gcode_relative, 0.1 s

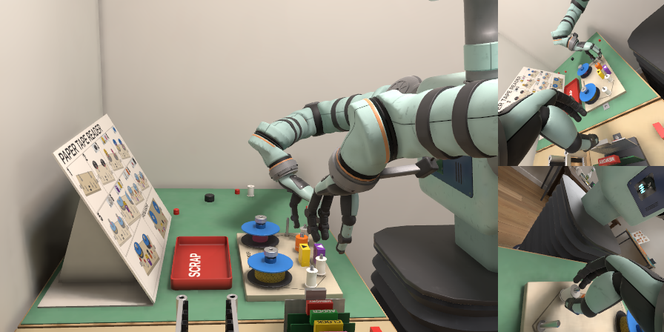R 314 -184 54, 0 3 -100, -71 70 2, 25, tips 12 21 104, 20 58 105, 5 58 105. L 352 171 172, 0 0 -100, -35 94 0, 33, tips 13 -17 104, 18 -62 105, 3 -62 105. Base. Camera 530 802 438, -9 -97 -25, -100 8 3

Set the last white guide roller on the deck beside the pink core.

T1 G91 G1 X9.8 Y-9.4 Z11.6 A-0.1 B0.2 C-5.4 S27.9
